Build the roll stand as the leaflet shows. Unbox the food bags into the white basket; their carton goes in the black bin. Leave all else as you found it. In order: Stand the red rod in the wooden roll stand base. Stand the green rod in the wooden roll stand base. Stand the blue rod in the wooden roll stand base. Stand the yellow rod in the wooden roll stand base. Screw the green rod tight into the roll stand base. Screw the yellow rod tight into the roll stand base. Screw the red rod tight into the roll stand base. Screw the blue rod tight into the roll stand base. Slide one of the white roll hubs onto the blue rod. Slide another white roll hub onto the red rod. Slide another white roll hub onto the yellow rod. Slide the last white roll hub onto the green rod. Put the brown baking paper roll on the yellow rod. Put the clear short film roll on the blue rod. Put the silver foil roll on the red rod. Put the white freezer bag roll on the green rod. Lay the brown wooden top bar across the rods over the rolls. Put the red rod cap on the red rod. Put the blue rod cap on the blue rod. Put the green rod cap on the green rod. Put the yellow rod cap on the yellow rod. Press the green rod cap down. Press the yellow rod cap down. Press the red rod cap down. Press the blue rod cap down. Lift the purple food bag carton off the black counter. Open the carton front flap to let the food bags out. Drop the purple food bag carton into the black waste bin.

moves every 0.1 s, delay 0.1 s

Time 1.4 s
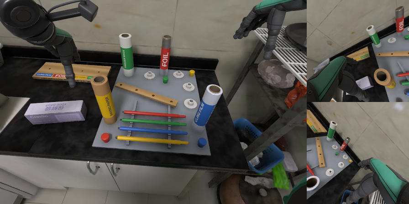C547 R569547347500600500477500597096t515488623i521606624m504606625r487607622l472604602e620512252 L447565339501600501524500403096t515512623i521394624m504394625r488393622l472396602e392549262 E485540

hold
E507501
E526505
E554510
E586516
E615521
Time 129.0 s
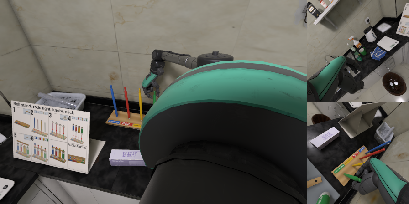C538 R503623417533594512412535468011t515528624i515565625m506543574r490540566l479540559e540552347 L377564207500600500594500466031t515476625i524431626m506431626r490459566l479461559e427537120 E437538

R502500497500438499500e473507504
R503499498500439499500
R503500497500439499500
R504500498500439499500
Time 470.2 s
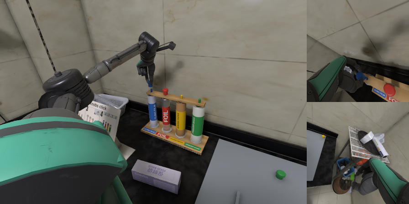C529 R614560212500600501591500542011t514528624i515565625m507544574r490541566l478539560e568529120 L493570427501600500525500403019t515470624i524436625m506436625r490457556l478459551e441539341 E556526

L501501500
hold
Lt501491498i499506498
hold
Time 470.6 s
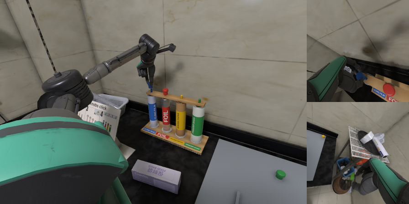C529 R614560212500600501591500542011t514528624i515565625m507544574r490541566l478539560e568529120 L493570427501600501525500403020t515470624i524436625m506436625r490457556l478459551e441539341 E556526

L501501500
L502504500
L501506501
L500505501
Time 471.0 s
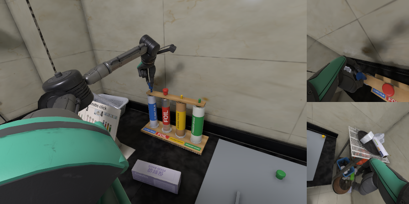C529 R614560212500600501591500542011t514528624i515565625m507544574r490541566l478539560e568529120 L494572428501600501525500403020t515470624i524436625m506436625r490457556l478459551e441540341 E556526

L500505500
L500506500
L500506500
L500505500
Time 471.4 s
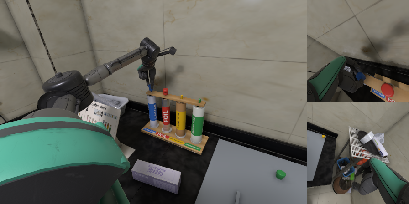C529 R614560212500600501591500542011t514528624i515565625m507544574r490541566l478539560e568529121 L494574428501600501525500403020t515470624i524436625m506436625r490457556l478459551e441540341 E556526

L500504500
hold
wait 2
L500498499t501493498i499503499m500503499
L500497500t500498500i500501500m500501500
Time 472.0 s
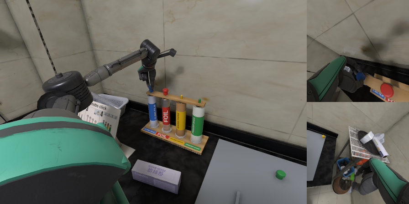C529 R614560212500600501591500542011t514528624i515565625m507544574r490541566l478539560e568529121 L494575428501600501525500403020t515470624i524436625m506436625r490457556l478459551e441540341 E556526

Lt500501500i500499500m500499500
L500499500t500501500i500499500m500498500
Lt500502500i500498500m500498500
Lt500502500i500497500m500497500
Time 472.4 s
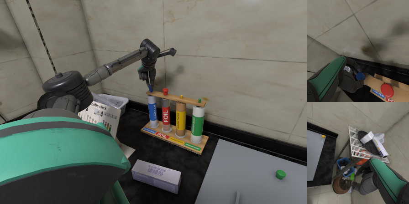C529 R614560212500600501591500542011t514528624i515565625m507544574r490541566l478539560e568529120 L494575428501600501525500403024t515472624i524434625m506434625r490457556l478459551e441540341 E556526

Lt500505500i500495500m500495500r500501502l500501502
Lr500500504l501503503
Lr500501504l500501505
Li500499500m500499500r500503504l500501503 E498501
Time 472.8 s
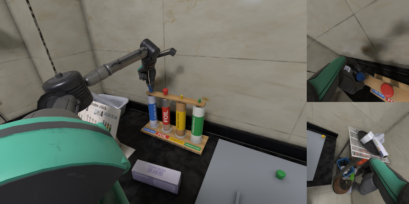C529 R614560212500600501591500542011t514528624i515565625m507544574r490541566l478539560e568529120 L494575428501600501525500403033t515477624i524430625m506429625r490457560l479461554e441540341 E556526

Lr500502504l500500502 E482502
Lr500501505l501500502 E452506
E420509
Ll501500502 E398512
